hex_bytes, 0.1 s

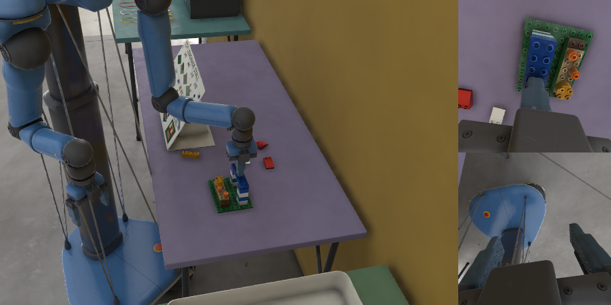R -362 1040 940, 0 100 0, -62 0 -79, 94. L 83 1100 1195, 1 100 -1, -97 1 -24, 0. Base. Camera 1969, 3 65 76, 100 -4 0

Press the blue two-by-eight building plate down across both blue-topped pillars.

8008008008008008000007F67FB835800800800FFF800800800
